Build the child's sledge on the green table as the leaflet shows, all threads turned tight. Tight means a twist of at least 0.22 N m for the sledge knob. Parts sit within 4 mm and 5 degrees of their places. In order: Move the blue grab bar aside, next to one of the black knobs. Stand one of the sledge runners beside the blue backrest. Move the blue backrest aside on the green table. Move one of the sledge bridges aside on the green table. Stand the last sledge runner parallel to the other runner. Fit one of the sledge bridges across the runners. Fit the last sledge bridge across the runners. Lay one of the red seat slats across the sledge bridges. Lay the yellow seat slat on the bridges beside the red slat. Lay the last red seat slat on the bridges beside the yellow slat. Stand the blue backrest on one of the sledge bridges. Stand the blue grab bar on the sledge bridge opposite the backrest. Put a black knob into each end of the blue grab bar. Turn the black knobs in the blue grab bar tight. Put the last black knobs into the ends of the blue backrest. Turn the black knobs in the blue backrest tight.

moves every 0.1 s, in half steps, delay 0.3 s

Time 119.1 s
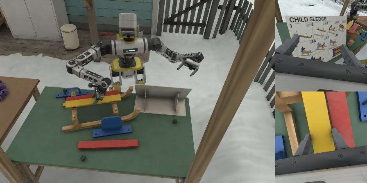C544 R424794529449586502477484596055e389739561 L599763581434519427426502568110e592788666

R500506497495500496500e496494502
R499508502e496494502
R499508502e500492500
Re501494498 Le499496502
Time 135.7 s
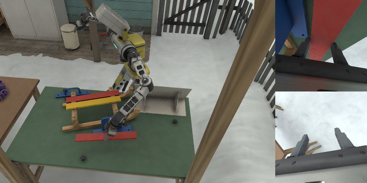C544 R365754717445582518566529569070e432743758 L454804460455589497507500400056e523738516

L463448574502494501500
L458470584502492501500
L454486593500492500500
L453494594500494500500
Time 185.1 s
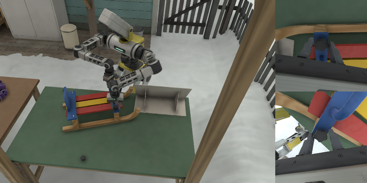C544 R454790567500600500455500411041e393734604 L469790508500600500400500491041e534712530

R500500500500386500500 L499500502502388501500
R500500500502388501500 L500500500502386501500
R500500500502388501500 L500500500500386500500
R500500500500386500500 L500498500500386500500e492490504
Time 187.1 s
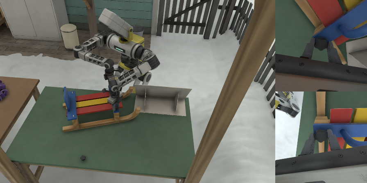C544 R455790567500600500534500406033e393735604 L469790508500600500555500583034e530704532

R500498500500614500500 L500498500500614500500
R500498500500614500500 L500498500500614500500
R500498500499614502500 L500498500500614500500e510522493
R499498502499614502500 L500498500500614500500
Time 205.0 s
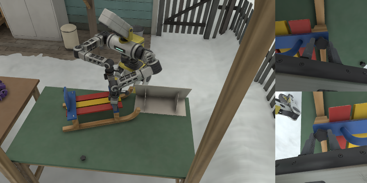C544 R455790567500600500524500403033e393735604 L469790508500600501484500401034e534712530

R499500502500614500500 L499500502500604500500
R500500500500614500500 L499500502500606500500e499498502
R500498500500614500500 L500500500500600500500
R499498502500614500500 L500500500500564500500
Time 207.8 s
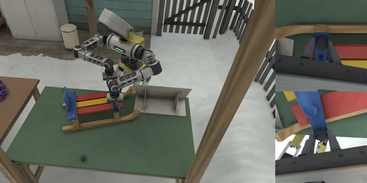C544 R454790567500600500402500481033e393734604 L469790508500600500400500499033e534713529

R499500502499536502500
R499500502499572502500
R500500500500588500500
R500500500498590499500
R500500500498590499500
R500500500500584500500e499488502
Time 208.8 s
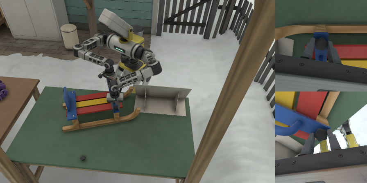C544 R454790567500600500425500566034e392732604 L469790508500600500400500499033e534713529

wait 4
R502496501500502500511 L502500501500500500512
hold
L500498500
hold
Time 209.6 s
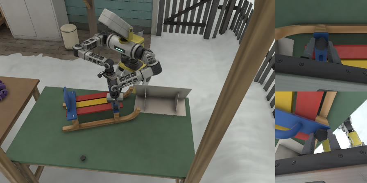C544 R454790567500600500427500569033e392732604 L469790508500600500400500499033e534713529

R500494500 L498494499
R500480500 L500484500
R500458500 L500466500
R498434499 L500444500
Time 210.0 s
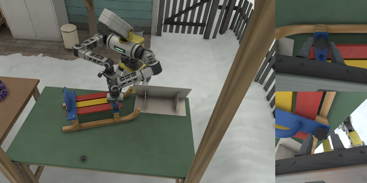C544 R455790567500600500428500569044e393732604 L469790508500600500400500499045e534713529

R499426502 L500428500
R499432502 L500416500
R500454500 L500420500
R500478500 L500436500
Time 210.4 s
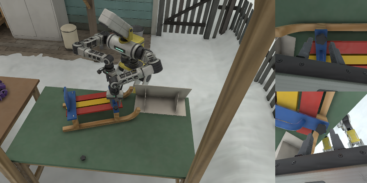C544 R455781567500600500428500569044e393727605 L469783508500600500400500499045e535711530

L500462500
L500484500
hold
hold
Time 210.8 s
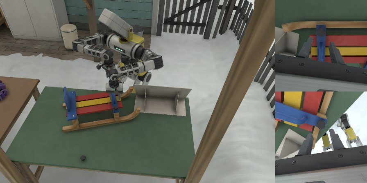C544 R455771567500600500428500569044e393722605 L469767508500600500400500499045e536705533

hold
hold
hold
R500502497
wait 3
B497500497
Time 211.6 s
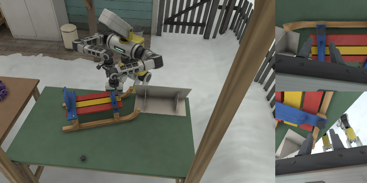C544 R454771567500600500428500569044e393722605 L469765508500600500400500499045e536704533

B487500488
B472501475
L499496504 B458501463
R501498506 B447502453
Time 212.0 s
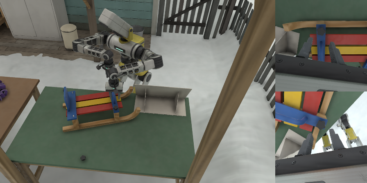C544 R454771567500600500428500570044e394722606 L469766509500600500400500500045e536704534

B441503447
B439503445
R501500498 B441503448
B447502453
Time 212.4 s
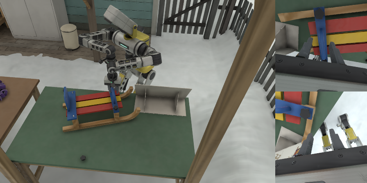C544 R457771583500600500435500576044e400722627 L465765523500600500400500509045e535704542

B457502461
B470501472
B484501486
R500502497 L501502496 B500500492
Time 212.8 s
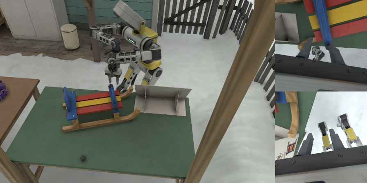C544 R466771610500600499449500586044e415722660 L464765549500600499403500526045e535704554

B515500485
L496502499 B529499469
B541498453
B551497441
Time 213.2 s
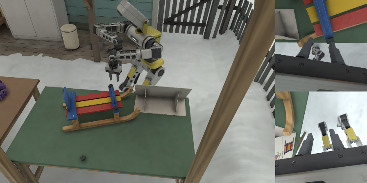C544 R468771615500600499453500588044e422722670 L464765555500600499405500530045e535704558

R497500500 L497502500 B558496433
R497500500 L497502500 B561496428
B562496428
B559496431
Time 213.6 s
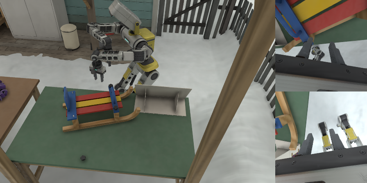C544 R447771614500600500464500593044e408722674 L435765555500600500409500542045e507704549

B553497438
B543498449
B532499463
L504498498 B518499478
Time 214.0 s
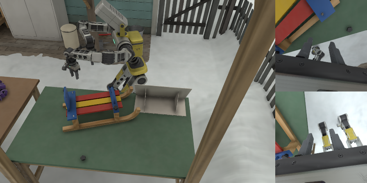C544 R409771619500600500487500599044e387722685 L384765564500600500421500562045e458704542

L504498498 B508499495
B511500514
B523501534
R496502495 L498504496 B537502550
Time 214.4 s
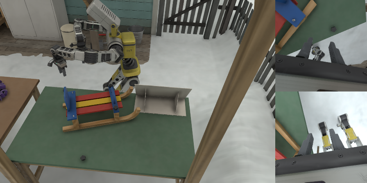C544 R393771624500600500496500600044e377722694 L363766572500600499428501569045e430704543

L499504494 B545502560
R501500498 B547502561
B542502555
B532502542
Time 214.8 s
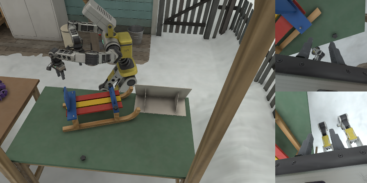C544 R387771613500600500486500599044e366722684 L363765558500600499420500561045e431704538

B518501524
L500498503
L499498504500500500500
R500500503
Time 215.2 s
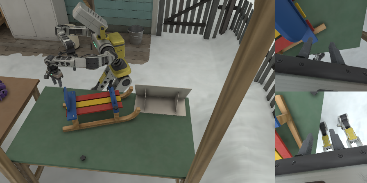C544 R379771598500600500472500596044e345722662 L363765540500600500413500549045e434704529

hold
hold
hold
R486520495500496500510
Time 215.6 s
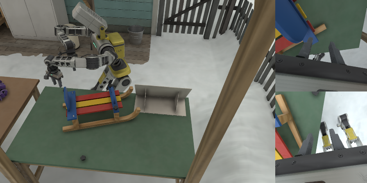C544 R379771597500600500471500596044e344722660 L363765539500600500412500548045e434704528

R470542490500490500500
R451566486500486500500
R439580482500482500500
R435588480500480500500
R434588478500480500500
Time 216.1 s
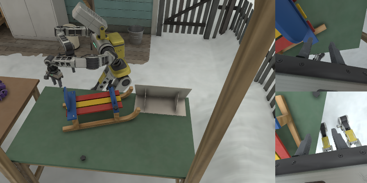C544 R376776596500600500468500595054e343725661 L363765539500600500412500548045e434704528

R434588478500480500500
R437586481499480502500
R447572484499484502500
R462552487499488502500
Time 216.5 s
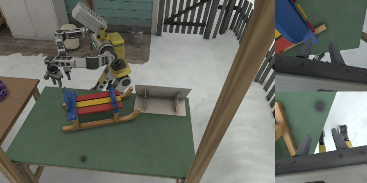C544 R364791593500600500457500590054e342735661 L363765539500600500412500548045e434704528

R480526493
R494508498
R498500499
R500500500500500500500
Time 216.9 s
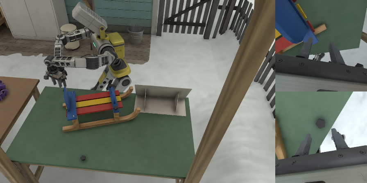C544 R351809589500600500445500583054e343743660 L363765539500600500412500548045e434704528

hold
L500496500500500500510
L500476500
L500452500
L500442500
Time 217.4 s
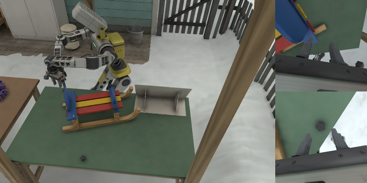C544 R350810589500600500444500583054e343744660 L363765539500600500412500548045e434704528

L500446500
L500466500
hold
hold
